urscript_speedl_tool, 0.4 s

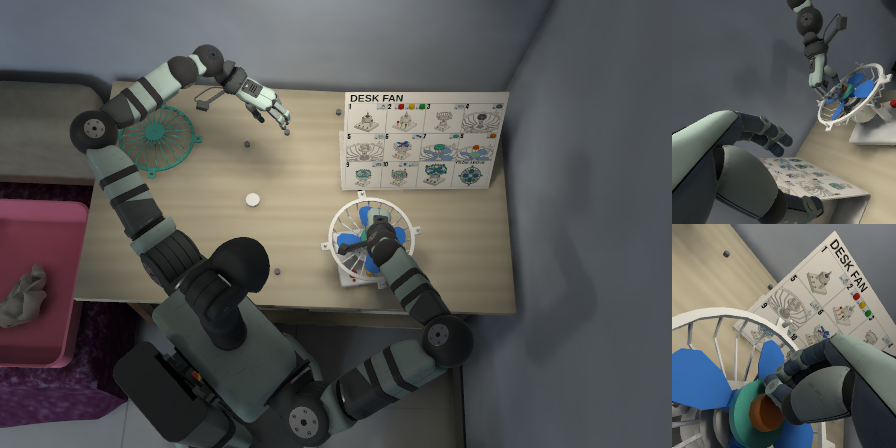R 160 1397 534, 0 100 3, 8 -3 100, 0, tips 23 43 97, 18 47 103, 5 43 101, -8 36 47. L -83 1268 754, 36 92 -15, -84 39 38, 53, tips 12 -6 104, 20 -72 105, 5 -72 105, -8 -34 55. Base. Camera 1580, 5 93 37, 100 -5 0

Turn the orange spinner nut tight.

speedl(in_tool([0.002, 0.002, -0.003, 0.00, 0.00, 0.06]), a=5) # right
rq_move(255) # right
set_thumb([0.000, 0.006, -0.001]) # right
set_index([0.000, -0.006, -0.002]) # right
set_middle([0.000, -0.006, 0.002]) # right
set_ring([0.000, 0.002, 0.000]) # right
speedl(in_tool([0.002, 0.000, -0.001, 0.00, 0.00, 0.00]), a=5) # left
rq_move(88) # left
set_thumb([0.000, 0.000, 0.000]) # left
set_index([0.000, 0.000, 0.000]) # left
set_middle([0.000, 0.000, 0.000]) # left
set_ring([0.000, 0.000, 0.000]) # left
set_base([0.000, 0.000, 0.000])
